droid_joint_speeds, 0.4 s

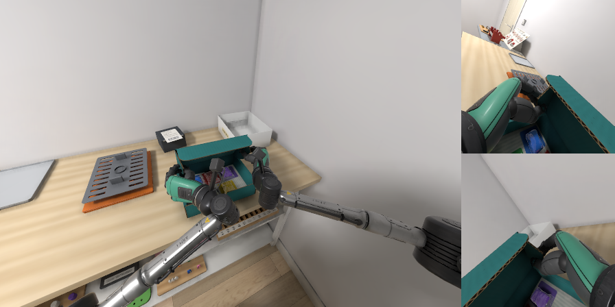R joints 54 47 -71 115 -22 -66 161, 600 -109 135, 78 54 -30, 60 -79 12, 0, tips 20 42 124, 20 55 126, 7 54 125, -10 43 56, -22 42 51. L joints 32 10 -55 107 -59 -110 145, 521 107 136, 94 14 -30, 11 -99 -12, 0, tips 22 -41 123, 26 -56 126, 8 -53 124, -10 -43 56, -22 -42 51. Torso joints 236. Base. Head -6 30. Camera 147 -9 480, 79 -9 -61, -10 -99 1

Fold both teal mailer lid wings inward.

[-0.20, 0.01, 0.06, -0.02, -0.31, 0.07, 0.17, 1.00, -0.004, 0.002, 0.000, 0.000, 0.000, 0.000, -0.001, -0.004, -0.003, 0.000, 0.000, 0.000, 0.000, 0.000, 0.000, -0.14, -0.01, -0.02, -0.05, -0.21, 0.09, 0.15, 1.00, 0.000, 0.000, 0.000, 0.000, 0.000, 0.000, 0.001, 0.003, -0.003, 0.000, 0.000, 0.000, 0.000, 0.000, 0.000, 0.000, 0.000, 0.000, 0.000, 0.00, 0.00]
